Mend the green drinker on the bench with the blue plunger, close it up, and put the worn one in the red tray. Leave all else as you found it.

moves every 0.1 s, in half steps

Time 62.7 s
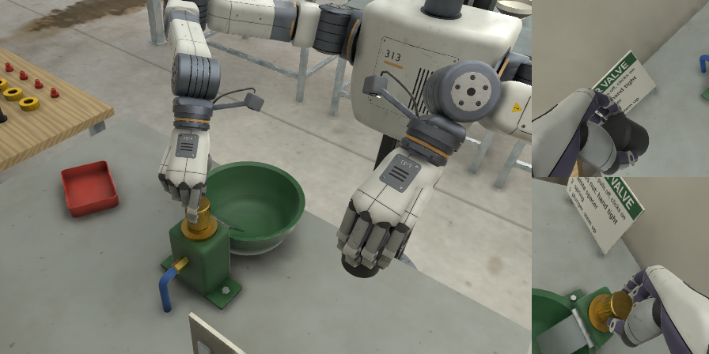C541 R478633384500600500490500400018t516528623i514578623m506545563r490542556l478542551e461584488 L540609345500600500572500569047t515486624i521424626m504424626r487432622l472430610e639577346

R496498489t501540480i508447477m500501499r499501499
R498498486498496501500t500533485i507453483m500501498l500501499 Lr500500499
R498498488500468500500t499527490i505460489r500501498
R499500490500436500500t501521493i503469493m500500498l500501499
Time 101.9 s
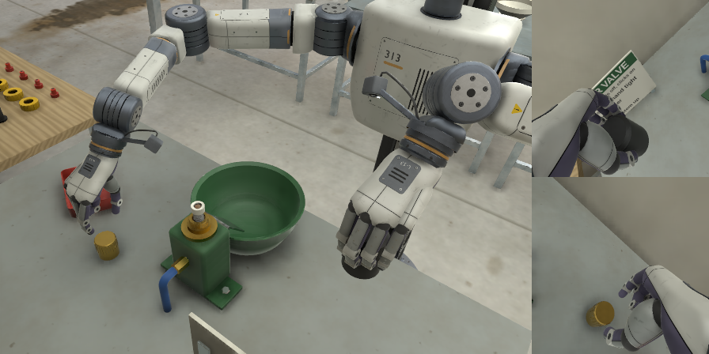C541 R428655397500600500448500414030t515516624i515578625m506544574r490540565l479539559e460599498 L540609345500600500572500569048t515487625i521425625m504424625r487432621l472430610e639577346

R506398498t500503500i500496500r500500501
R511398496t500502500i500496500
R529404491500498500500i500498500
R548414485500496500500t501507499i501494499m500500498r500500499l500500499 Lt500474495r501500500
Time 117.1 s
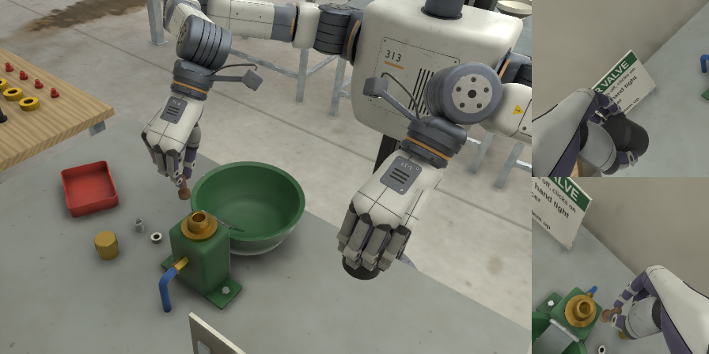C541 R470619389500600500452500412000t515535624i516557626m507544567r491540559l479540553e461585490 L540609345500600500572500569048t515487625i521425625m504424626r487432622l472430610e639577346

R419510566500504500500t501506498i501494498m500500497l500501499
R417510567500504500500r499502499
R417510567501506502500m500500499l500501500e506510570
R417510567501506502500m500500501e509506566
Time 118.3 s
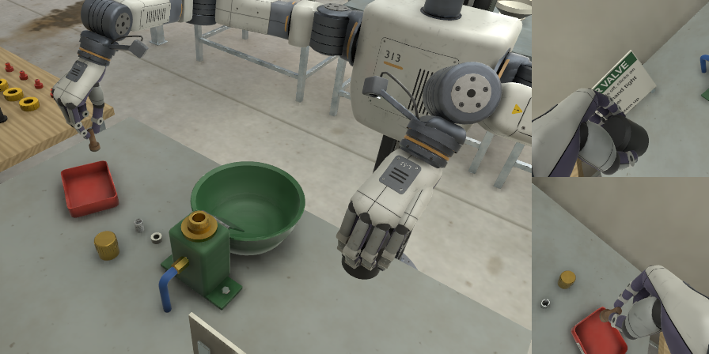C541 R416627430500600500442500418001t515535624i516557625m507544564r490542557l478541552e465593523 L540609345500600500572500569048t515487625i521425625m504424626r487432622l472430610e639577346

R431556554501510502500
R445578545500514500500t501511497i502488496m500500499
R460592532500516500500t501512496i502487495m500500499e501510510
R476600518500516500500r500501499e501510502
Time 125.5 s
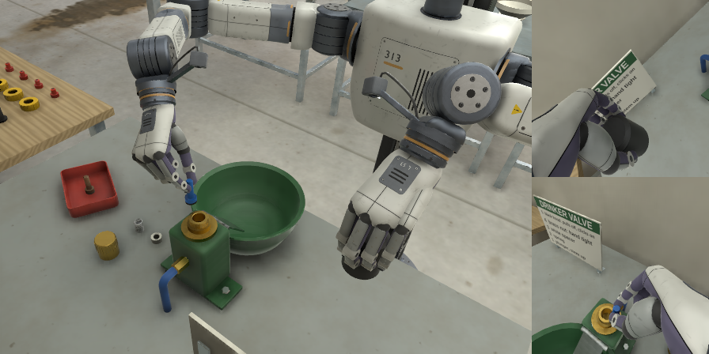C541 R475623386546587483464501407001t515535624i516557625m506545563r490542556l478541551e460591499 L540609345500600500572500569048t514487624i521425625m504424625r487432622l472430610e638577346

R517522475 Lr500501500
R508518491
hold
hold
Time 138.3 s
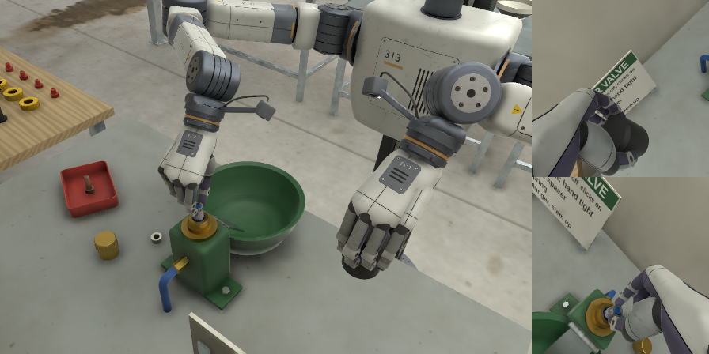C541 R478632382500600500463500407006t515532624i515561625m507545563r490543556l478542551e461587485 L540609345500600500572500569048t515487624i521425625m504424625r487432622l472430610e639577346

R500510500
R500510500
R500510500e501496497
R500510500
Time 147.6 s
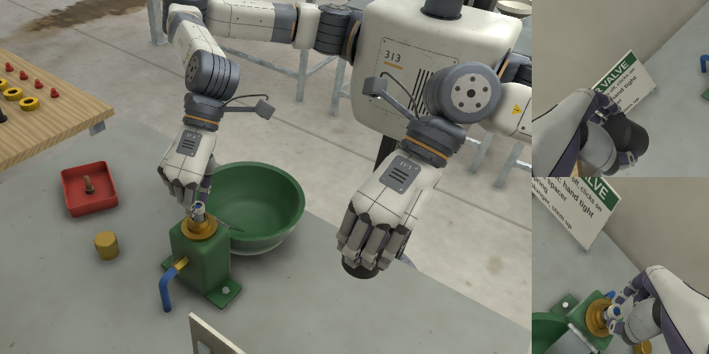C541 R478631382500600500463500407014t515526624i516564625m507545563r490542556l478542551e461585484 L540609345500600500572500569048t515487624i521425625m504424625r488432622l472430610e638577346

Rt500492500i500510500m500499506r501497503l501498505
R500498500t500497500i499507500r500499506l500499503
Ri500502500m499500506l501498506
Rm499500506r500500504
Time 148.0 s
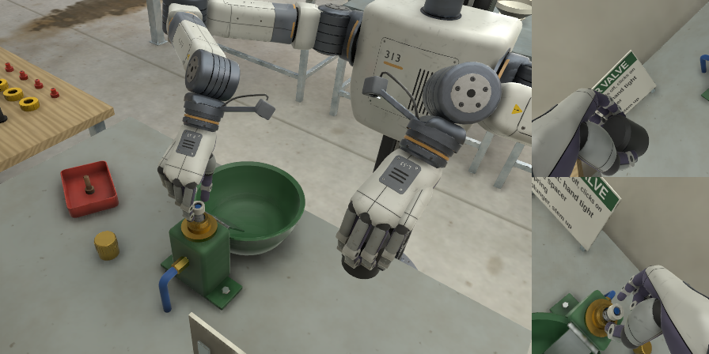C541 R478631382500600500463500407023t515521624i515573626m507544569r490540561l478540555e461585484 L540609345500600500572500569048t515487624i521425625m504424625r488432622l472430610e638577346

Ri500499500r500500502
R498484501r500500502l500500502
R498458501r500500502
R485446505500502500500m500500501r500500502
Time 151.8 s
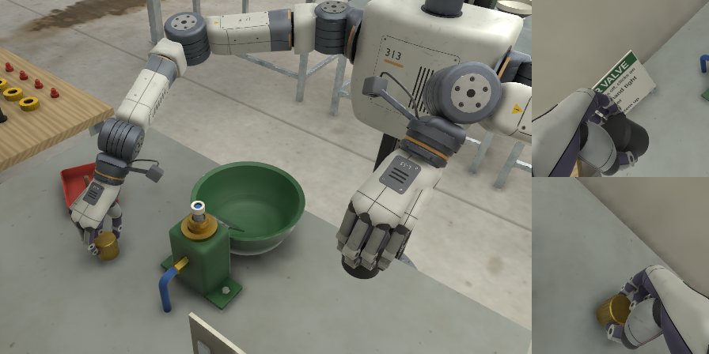C541 R426673395500600500448499415022t515521624i516572625m506544570r490540562l479539556e461604493 L540609345500600500572500569048t515487624i521425625m504424625r488432622l472430610e639576346

R500476500500498500500m500500497r500500497l500501498
R500452500500494500500m500500497r500500497l500500498
R500434500500482500500
R501430502500472500500m500500497r500501497l500501498
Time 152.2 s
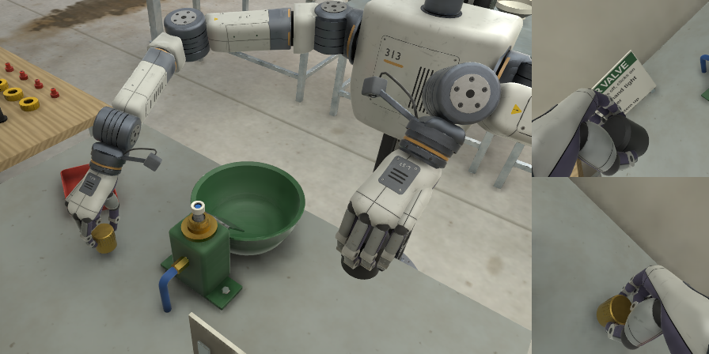C541 R426667395500600500451500413022t515521624i515572625m506544567r490540559l479540554e460601495 L540609345500600500572500569048t515487624i521425625m504424625r488432622l472430610e639576346

R500426500500466500500e497472505
R500426500500464500500
R499422498500462500500m500501498r499501499l500501499
R500422500500462500500
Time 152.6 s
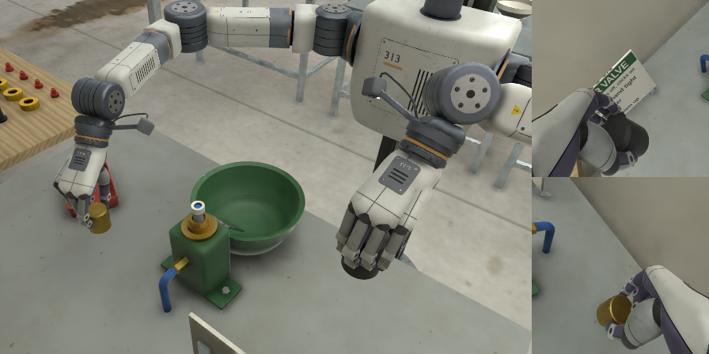C541 R426650395500600500477500403022t515521624i515572625m506544564r490541557l478541552e460597495 L540609345500600500572500569048t515487624i521425625m504424625r488432622l472430610e638577346

R504424499500462500500
R506428500500462500500r500502499
R511434496500462500500
R517440494500462500500
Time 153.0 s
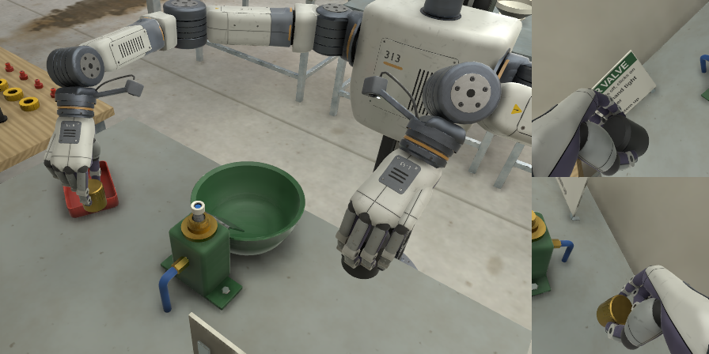C541 R427635395500600499504499400022t515521624i515572625m506545563r490543556l478542551e460594491 L540609345500600500572500569048t515487624i521425625m504424625r488432622l472430610e638577346

R525444494500462500500
R533448491500462500500e501476472
R545454490502464499500
R558458483500464500500
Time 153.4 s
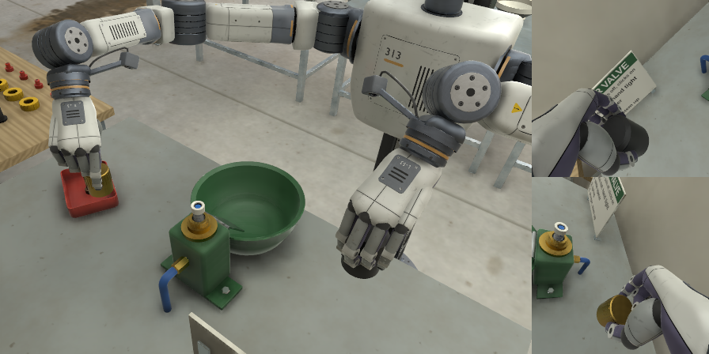C541 R434624393500600499531499405022t515521624i515572625m506545563r490543556l478542551e461589486 L540608345500600500572500569048t515487624i521425625m504424625r488432622l472430610e639576346

R572472481500464500500
R583478477500462500500
R593486476502462499500
R599490474502462499500e505492477
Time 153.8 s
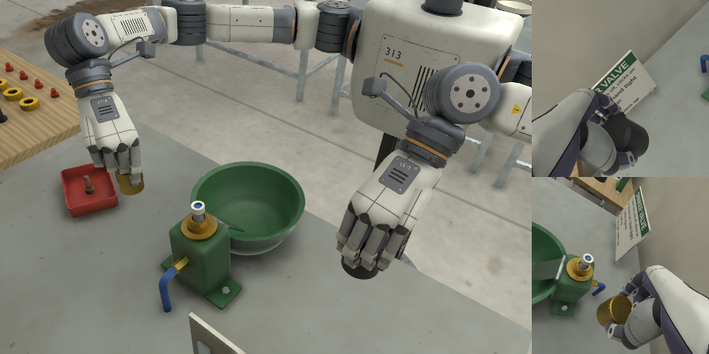C541 R448619390500600499553500415022t515521624i515572625m506545563r490543556l478542551e461589482 L540609345500600500572500569048t515487624i521425625m504424625r488432622l472430610e639576346

R601490474500464500500
R599490474500464500500
R584496479499466498500
R566498483499470498500
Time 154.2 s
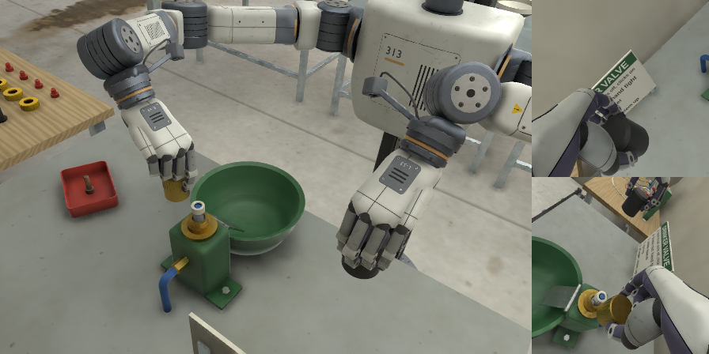C541 R471618384500600500575500434022t515521624i515572625m506545563r490543556l478542551e463588475 L540609345500600500572500569048t515487624i521425625m504424625r488432622l472430610e639576345

R544510488500482500500
R527520493
R514516498
hold
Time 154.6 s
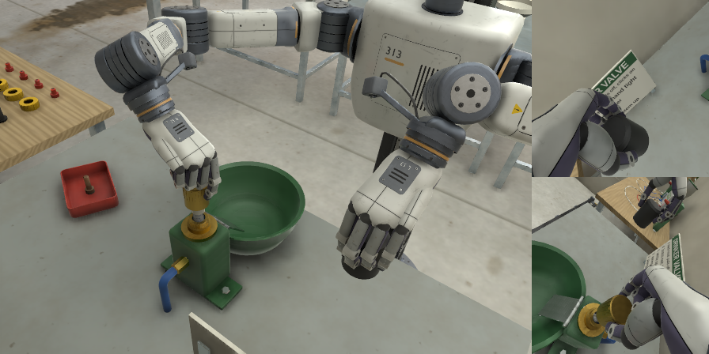C541 R478621382500600500581500441022t515521624i515572625m506545563r490543556l478542551e463590473 L540609345500600500572500569048t515487624i521425625m504424625r488432622l472430610e639576345

hold
hold
R498500501
R498504501
R498506501
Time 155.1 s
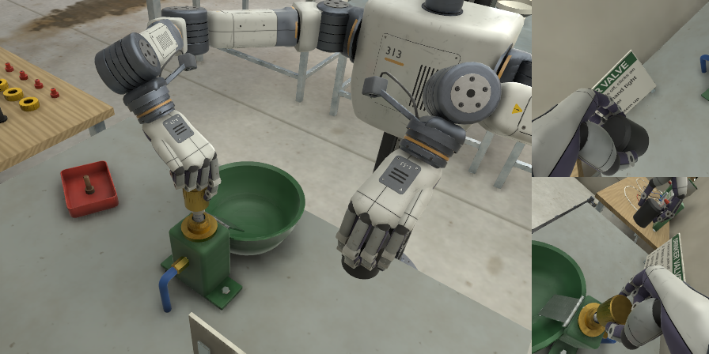C541 R478621382500600500580500441022t515521624i515572625m506545563r490543556l478542551e463590473 L540609345500600500572500569048t515487624i521425625m504424625r488432622l472430610e639576345

R500508500
R500510500
R502510499
R500510500
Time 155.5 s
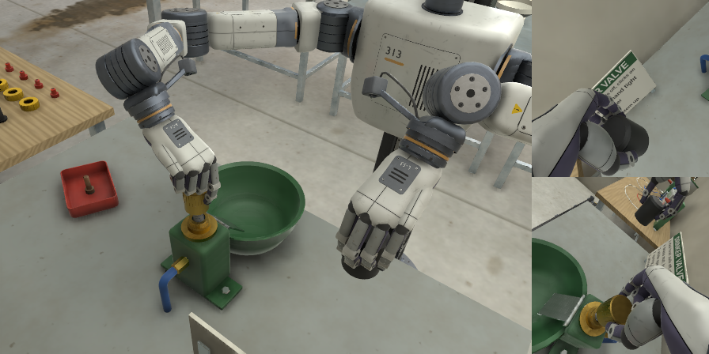C541 R478623382500600500580500440022t515521624i515572625m506545563r490543556l478542551e463591473 L540609345500600500572500569048t515487624i521425625m504424625r488432622l472430610e639576345

R500510500
R501510502t501525493
R501508502
R500508500
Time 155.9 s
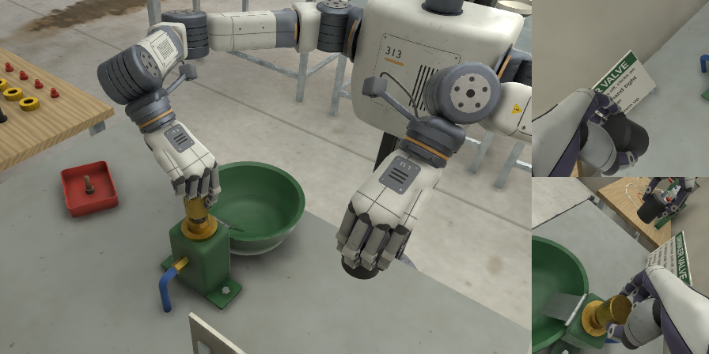C541 R478625382500600500580500441022t515521624i515572625m506545563r490543556l478542551e463593473 L540609345500600500572500569048t515487624i521425625m504424625r488432622l472430610e639576345

R500508500
R502510499
R500510500
R500510500
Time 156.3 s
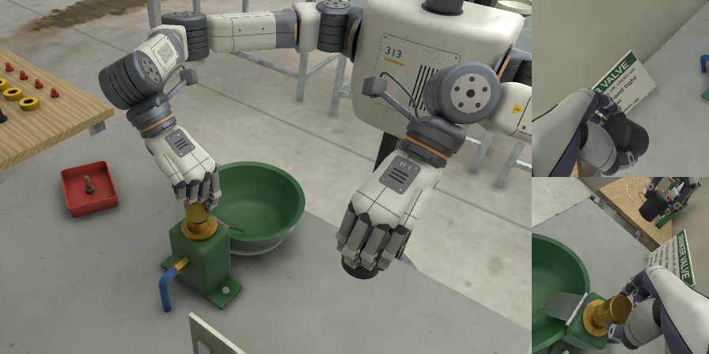C541 R478628382500600500580500441022t514521624i515572625m506545563r490543556l478542551e463594473 L540609345500600500572500569048t515487624i521425625m504424625r488432622l472430610e639576345

R500510500
R501510502
R501510502
R500508500
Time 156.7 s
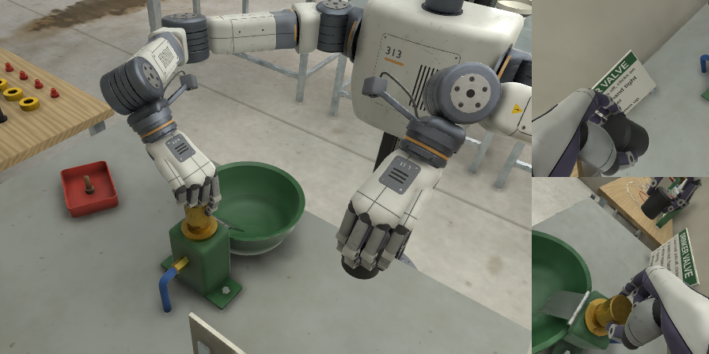C541 R478630382500600500580500441022t514521624i515572625m506545563r490543556l478542551e463595474 L540609345500600500572500569048t515487624i521425625m504424625r488432622l472430610e639576345

R500508500
R500506500
hold
hold
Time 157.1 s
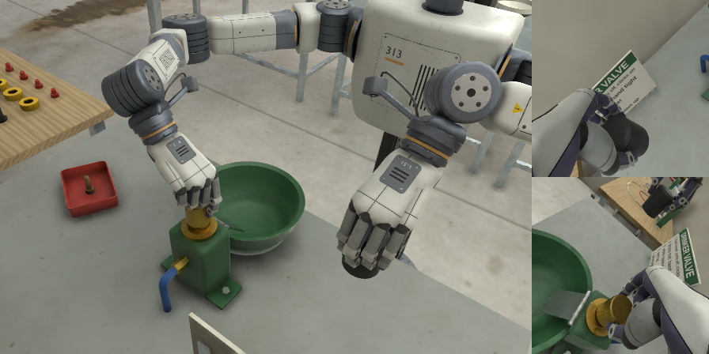C541 R478631382500600499580500441022t514521624i515572625m506545563r490543556l478542551e463595474 L540609345500600500572500569048t515487624i521425625m504424625r488432622l472430610e639576345

R497506499500518500500t503528492i504472492
R497506499500542500500t503531490i504470490e492494534
R498506501502568499500
R498506501502588499500
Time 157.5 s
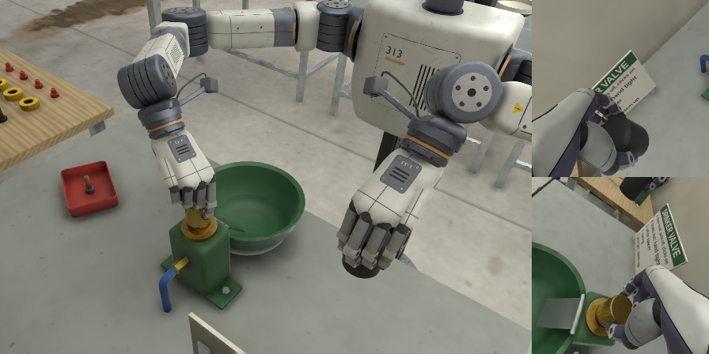C541 R478631382500600500555501416022t515522624i514572625m506545563r490543556l478542551e462594480 L540609345500600500572500569048t515487624i521425625m504424625r488432622l472430610e639576345

R498506501500594500500t503530491i505471491
R498506501498594501500t503528492i505473492e497474535
R498506501498592501500t502526493i504474493
R498506501500592500500t503525493i503476493e501492496
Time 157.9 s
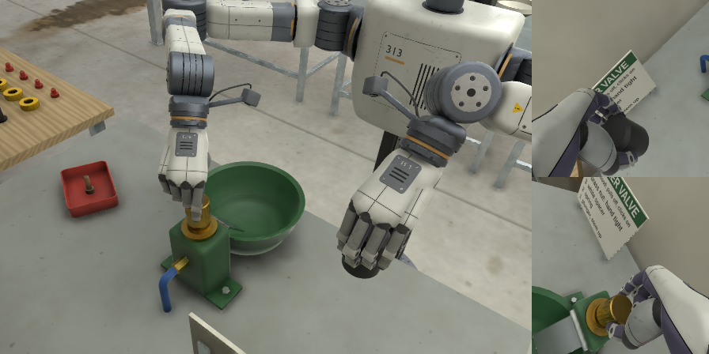C541 R478631382500600500492500400022t514522624i516573625m506545563r490543556l478542551e461589487 L540609345500600500572500569048t515487624i521425625m504424625r488432622l472430610e639575345

R498508501500594500500t503524494i502477494
R498508501500600500500t503522495i502477494
R498506501500604500500
R498506501502606499500i502478494e516484421
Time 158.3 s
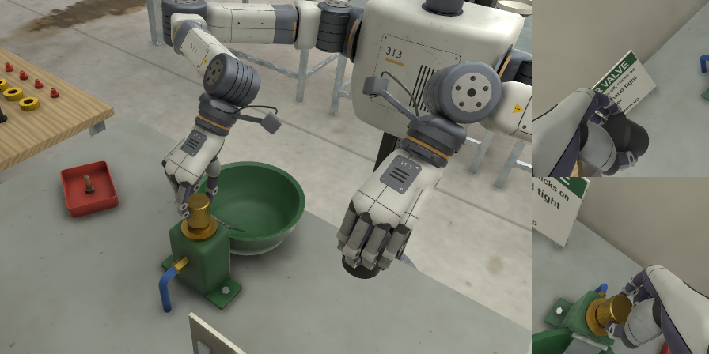C541 R478631382500600499429500430022t515522624i515573625m506545563r490543556l478542551e462588479 L540609345500600500572500569048t515487624i521425625m504424625r488432622l472430610e639576346

R498508501502608499500t502521495e523478410
R498506501503608501500i503479495e530486404
R500508500503606501500t502523494i503477494e537470408
R501508502503604501500t502526493i503475493e546446414
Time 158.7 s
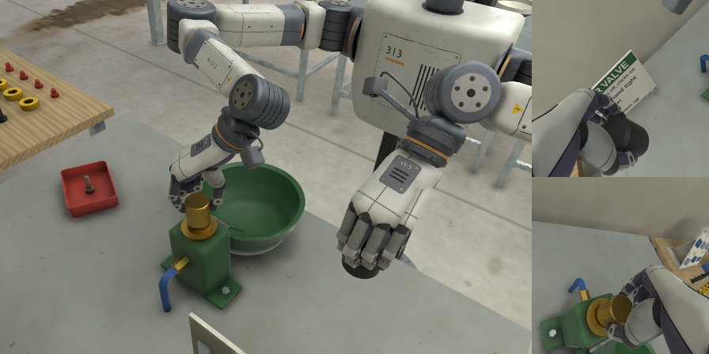C541 R478631382500600499400500498022t514522624i515573625m506545563r490543556l478542551e468583461 L540609345500600500572500569048t515487624i521425625m504424625r488432622l472430610e639575345

R501508502503604501500t503527492i503473492e554428421
R501508502502606499500t504528492e561430423
R501506502502592499500i504473492e557444437
R501506502502552499500t503527492i505474492
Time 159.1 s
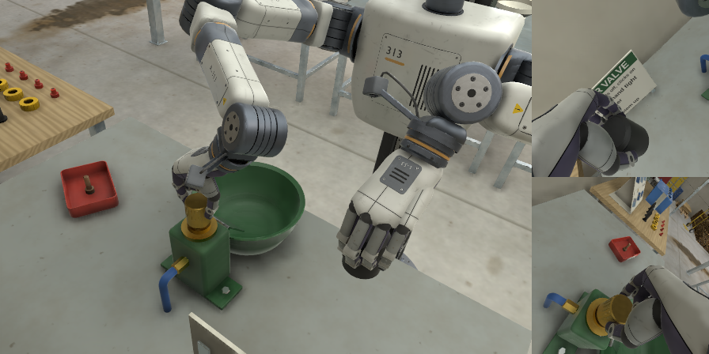C541 R478631382500600500420500560022t515522624i515573625m506545563r490543556l478542551e480570447 L540609345500600500572500569048t515487624i521425625m504424625r488432622l472430610e639576345

Rt502526493i504475493
hold
Rt502527492i503473492
R500500500500500500500
hold
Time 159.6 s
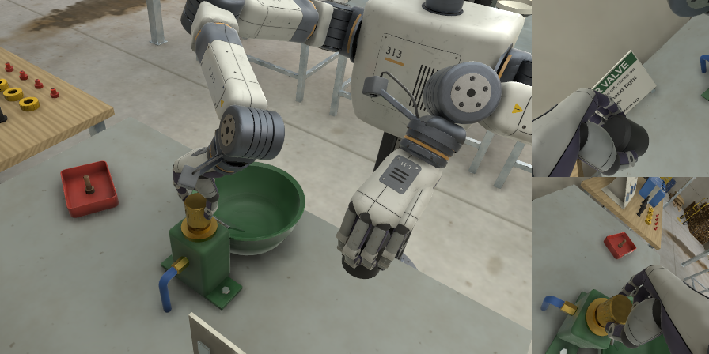C541 R478631382500600500422500563022t515522624i516572625m506545563r490543556l478542551e481569445 L540609345500600500572500569048t515487624i521425625m504424625r488432622l472430610e639576345

hold
hold
R500498500
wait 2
R500500500
R500502500500494500500t502522494i502478494
R500504500500458500500t501509499i501492499e496472520
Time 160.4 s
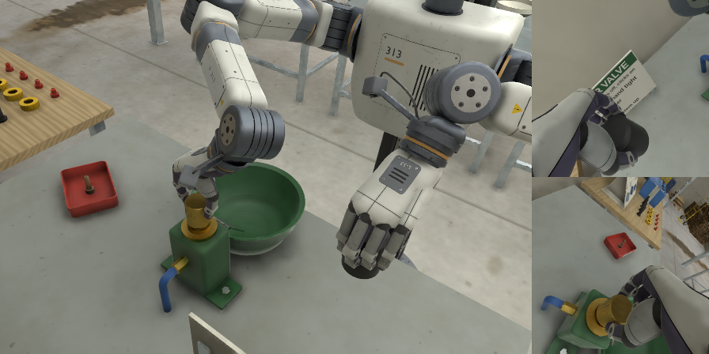C541 R478631382500600500421500562022t515522624i516572625m506545563r490543556l478542551e481569445 L540609345500600500572500569048t515487624i521425625m504424625r488432622l472430610e639576345

R498508501500416500500t500499500i500501500
R499508503500390500500t500497500i501503500e465474572
R498506501502384499500t500495500i501504500e454494586
R498500501500384500500i500503500
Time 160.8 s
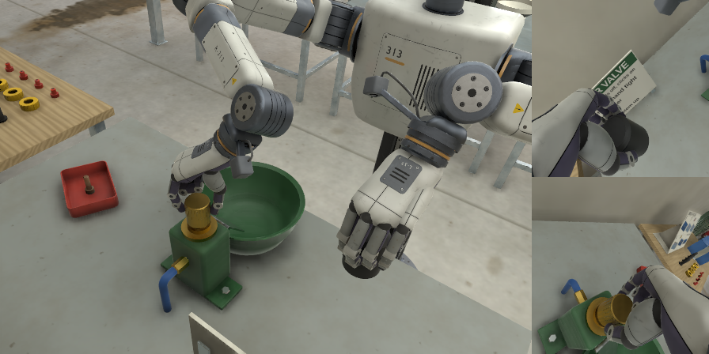C541 R478632382500600501400500497027t516518624i517576625m506545563r490543556l478542551e474564458 L540609345500600500572500569048t515487624i521425625m504424625r488432622l472430610e639575345

R500500500500384500500i500501500
R503498501498382501500t500498500i499500500m500499503r500498502l500499502e460520603
R502498499497386499500t500499500i499500500m500499507r500499504l501498503
R500496500497394499500m500498507r500498507l501498506
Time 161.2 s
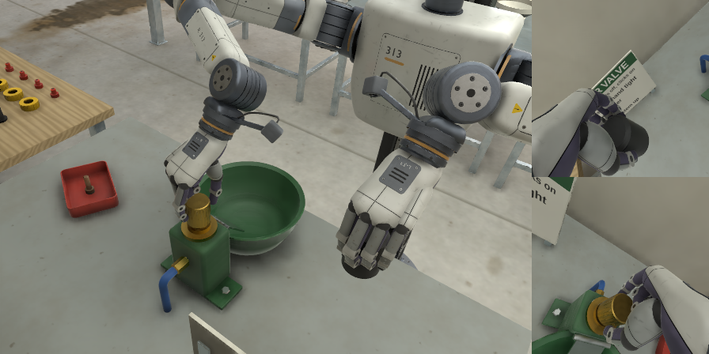C541 R478632382500600501435501424030t515515624i516577625m506544566r490542558l478541553e466568478 L540609345500600500572500569048t515487624i521425625m504424625r488432622l472430610e639576345

R497498499497408499500m500500506e484526556
R497498499498414501500t500501500m500500505r500500504l500500503
R499498498498416501500r500500502l500500502
R498498501499420498500r500500502l500500502
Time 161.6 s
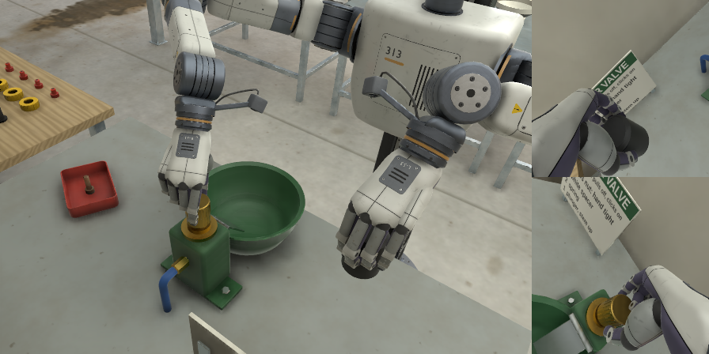C541 R478632382499600500494500400030t515516624i515577625m506543573r490541563l478540558e463573487 L540609345500600500572500569048t515487624i521425625m504424625r488432622l472430610e639576345

R498500501500418500500e489564491
R497500499500414500500r500500502e490586476
R498502501500408500500r500499501e497584457
R500502500500400500500r500499501
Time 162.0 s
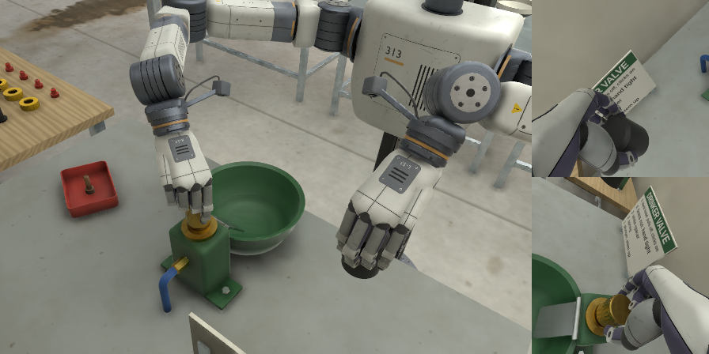C541 R478632382500600500545500411029t515516624i515577625m506543574r490541565l478540559e461588482 L540609345500600500572500569048t515487624i521425625m504424625r488432622l472430610e639576345

R502500499500390500500t500504500i500497500
R501498497500386500500t500505500i500495500
R501498497500388500500e538500391
R501500497500460500500
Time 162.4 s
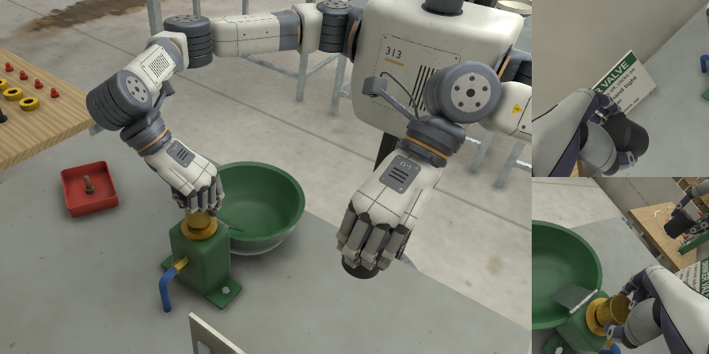C541 R478632382501600500597499477025t516519625i515574626m506543574r490540566l478540559e467593463 L540609345500600500572500570048t515487624i521425625m504424625r488432622l472430610e639576346

R500500500501546502500t501522495i502479495m500500499r500500498l501500499
R497500505501600502500t503542484i505462484m500500497r500500497l501500497e469490598
R499498504501614502500t506549478i507456478
R501498502500608500500t508542483i506460482m500500497r500500497
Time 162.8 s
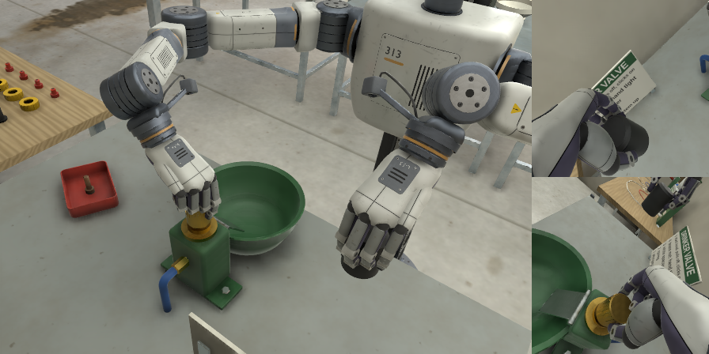C541 R478632382500600501573500432020t510522624i518572625m507543571r490540563l479540557e462591476 L540609345500600500572500569048t515487624i521425625m504424625r488432622l472430610e639576345

R503498501498600501500t510538486i503462484m500500497r500500497l500500498e491462568
R502498499498592501500t510531490i503469489m500500497l500500498
R502498499498588501500t508524493i502476493m500500497r500500497l500501498
R503498501498586501500t508516497i500484497m500500497l500501498
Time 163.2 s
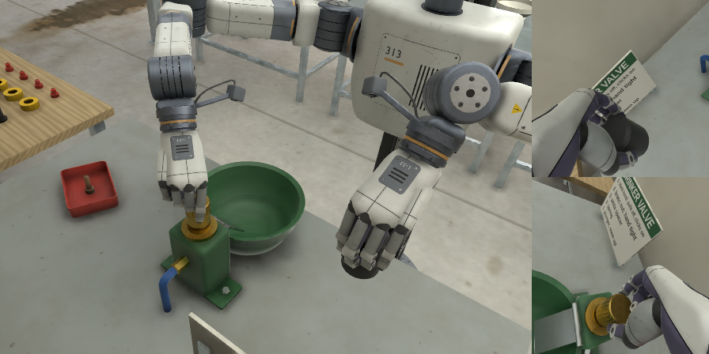C541 R478632382501600500514500401021t513521624i516572625m507543568r490540560l479540555e461584487 L540609345500600500572500569048t515487624i521425625m504424625r488432622l472430610e639576345

R504498501501586502500t507511498i500490498m500500497r500501497l500501498e506458494
R504498499501588502500t505508499i501492499m500500497l500501498
R503498497501590502500t503505499i501494499m500501498l500501498e511466456
R504498499501600502500i501495499m500501500r500502500l501500500
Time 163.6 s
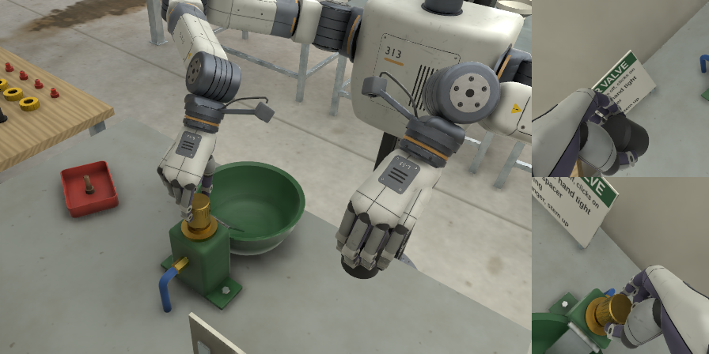C541 R478632382501600500460501408023t516520624i514573626m507543565r490541558l478541552e463577483 L540609345500600500572500569048t515487624i521425625m504424625r488432622l472430610e639576345

R503498497501608502500t502509499i501491499e522468419
R503500497499614503500t502514498i502486497l500500501
R501498497501616502500t503522495i503477494
R501498497501618502500t503525493i503475492m500500499r499500499l500500499e542492396
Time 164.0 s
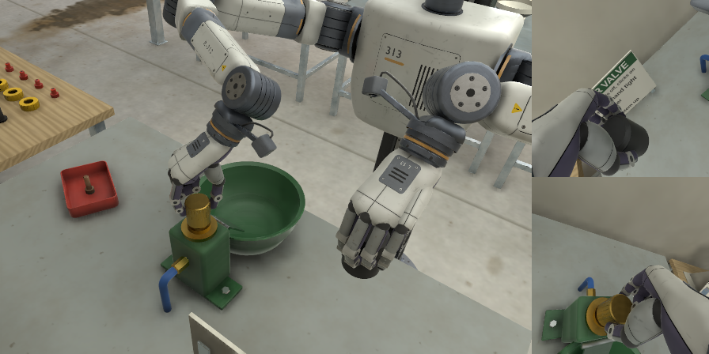C541 R478632382501600500404501472023t515521624i515573625m507544565r490542558l478541553e468573466 L540609345500600500572500569048t515487624i521425625m504424625r488432622l472430610e639576345

R501500497503618501500t503522494i503479494l500500499e553476399
R501500497503616503500t503519496i503482496m500501498r499501498e566452407
R501498497503604503500t502514497i502486497r500501499e573444420
R499498498501534502500t501505499i500494499m500500501e541450470
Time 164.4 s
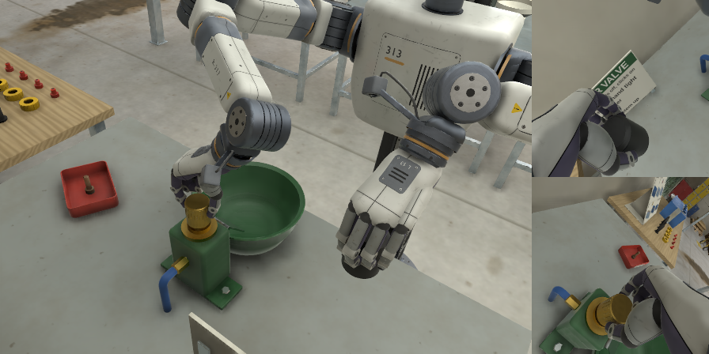C541 R478632382501600500414500550023t515521624i515573625m507545563r490543557l478541552e481566447 L540609345500600500572500569048t515487624i521425625m504424625r488432622l472430610e639576345

R497498499501446502500t500499500i499500500m500499501r500499501
R498498501498396501500t500496500i500501500
R498498501498384501500t500494500i500503500e458486585
R500498500500384500500
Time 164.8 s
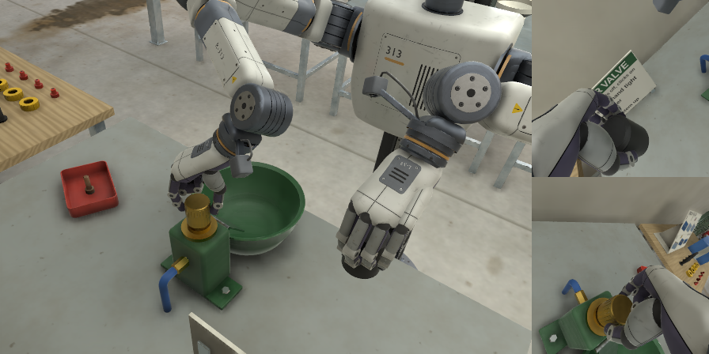C541 R478632382500600500400500496027t516518624i514575625m507544564r490542557l478541552e476561458 L540609345500600500572500569048t515487624i521425625m504424625r488432622l472430610e639576345

R500500500501386502500m500500501l500500501e458504598
R500500500500384500500t500499500i501501500m500499505r500498503l500500503
R499500503500384500500m500499507r501497504e464526596
R499498503497398499500m500499507r500499506l501498505
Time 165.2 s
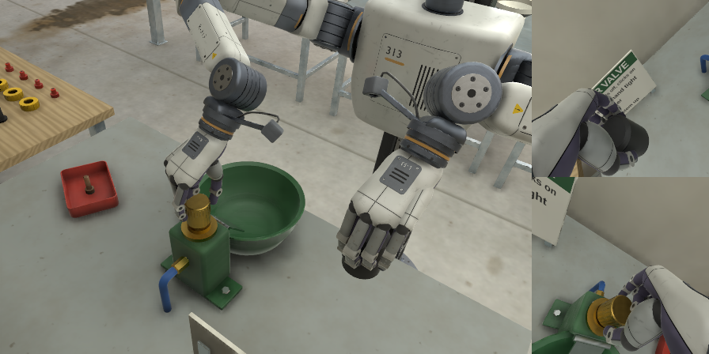C541 R478632382500600501435501424030t516515624i515578625m507543568r490540560l478541554e467564477 L540609345500600500572500569048t515487624i521425625m504424625r488432622l472430610e639575345

R498500501497410499500t499500500m500500505
R497500499497416499500r500501503
R497500499500420500500r500500502l500499502
R497500499500422500500m500500501r500500502l500500502
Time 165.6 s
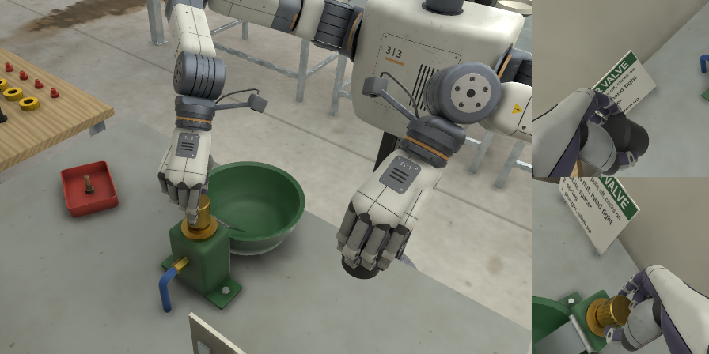C541 R478632382500600500492500400030t515515624i515578625m507543573r490540564l479539558e464571486 L540609345500600500572500569048t515487624i521425625m504424625r488432622l472430610e639575345

R500500500500422500500e486568496
R500500500498416501500e486590483
R498502501500410500500e493588466
R498502501500400500500
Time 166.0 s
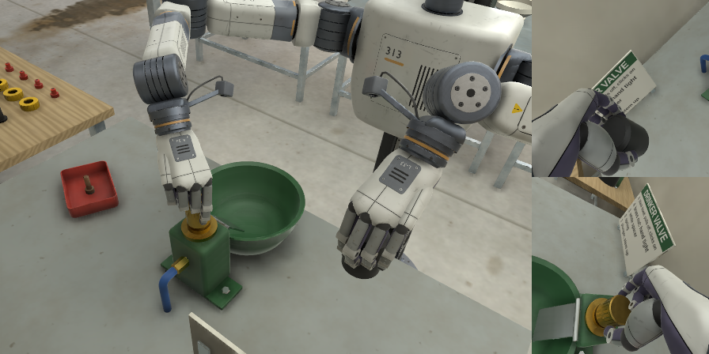C541 R478632382500600500550500413030t515515624i515578625m507543574r490540566l478539559e461586483 L540609345500600500572500570048t515487624i521425625m504424625r488432622l472430610e639576345

R500502500500392500500t500501500i500499500
R501500497500386500500t500505500i500495500
R501500497500384500500
R501498497500440500500t500505500i500495500
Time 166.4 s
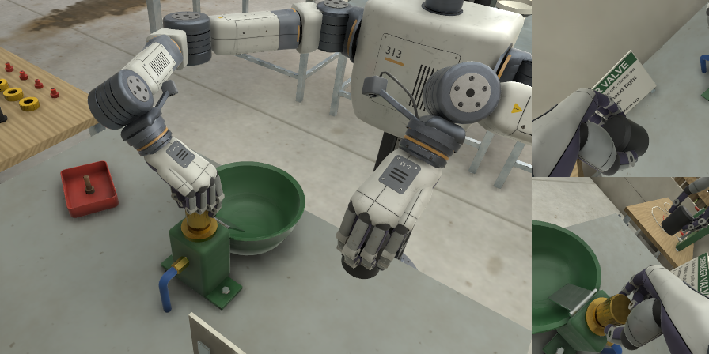C541 R478632382501600500597499474026t515518624i515575626m507543574r490540566l478539559e466592464 L540609345500600500572500569048t515487624i521425625m504424625r488432622l472430610e639576345

R500500500501530502500t500499500i500499500e490490526
R499500504501594502500t502523495i503478494m500500499r500500499l501500499
R500498506500614500500t505542485i507460483m500500497r500500497l501500497
R498496501498610501500t506549478i508453476e481476590
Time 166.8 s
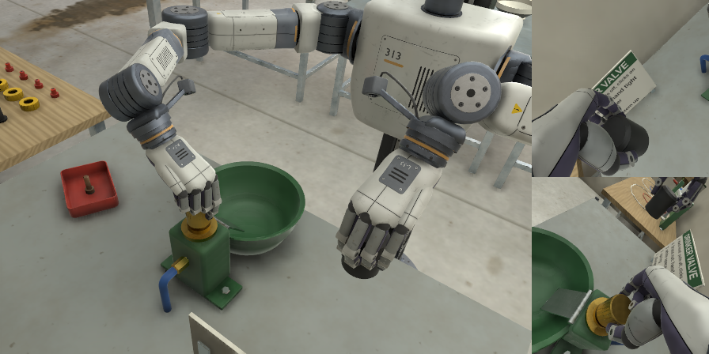C541 R478632382500600500582500443022t514521624i515572625m507543573r490540565l479539559e463591475 L540609345500600500572500569048t515487624i521425625m504424625r488432622l472430610e639576346

R500498500498600501500t507542482i508457479m500500497r500500497e490458573
R502496499498592501500t505537486i507461484m500500497r500500497l501500498
R502496499498590501500t504529491i505468490m500500497l501501498
R502498499498588501500t503521495i503476494m500500497r500500497l500500498
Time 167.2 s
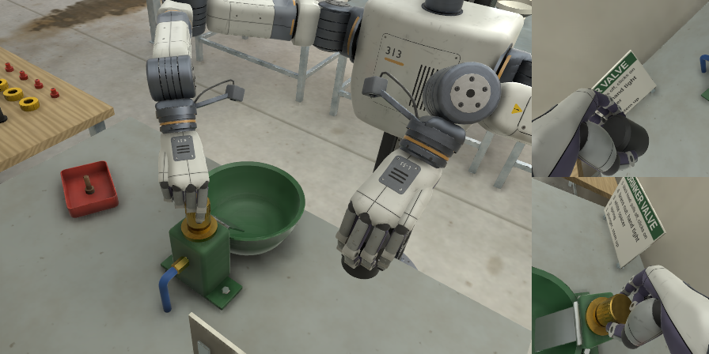C541 R478632382500600500517500401021t514522624i516572625m507543569r490540561l479540555e461583487 L540609345500600500572500569048t515487624i521425625m504424625r488432622l472430610e639576345

R502498499500586500500t503513498i501485497m500500497r500500497l500500498e507458496
R502498499500586500500t504509499i498489498m500500497l500500498
R502498499501586502500t504507499i500491498m500500497r500501497l500501498e511464463
R502498499501592502500t504506499i501493499m500501498r500501499
